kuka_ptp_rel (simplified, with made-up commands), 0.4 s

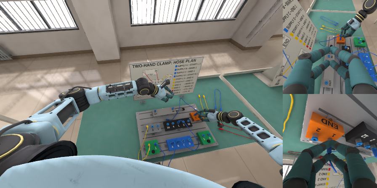R joints 32 58 -61 62 118 -40 -169, 508 -376 79, 38 45 -81, -77 64 0, 0, tips 19 -3 130, 19 6 132, -19 4 132, -19 -5 131. L joints 55 26 -76 97 58 -37 92, 502 -99 278, 33 -73 -60, -91 -41 0, 0, tips 19 7 131, 19 -6 130, -19 -7 130, -19 6 130. Torso joints 887. Base. Camera 125 13 766, 58 11 -81, 18 -98 0

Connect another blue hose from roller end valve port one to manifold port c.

R: PTP_REL {A1 -0.12, A2 0.26, A3 -0.03, A4 0.48, A5 -0.06, A6 0.22, A7 0.21}
R: GRIP(13.5)
R: SET_thumb({thumb_x 0.0, thumb_y -25.6, thumb_z 11.6})
R: SET_index({index_x 0.0, index_y 34.9, index_z 19.9})
R: SET_middle({middle_x 0.0, middle_y 37.9, middle_z 19.6})
R: SET_ring({ring_x 0.0, ring_y -36.5, ring_z 19.5})
L: PTP_REL {A1 -0.07, A2 0.19, A3 0.03, A4 0.32, A5 -0.18, A6 -0.02, A7 0.17}
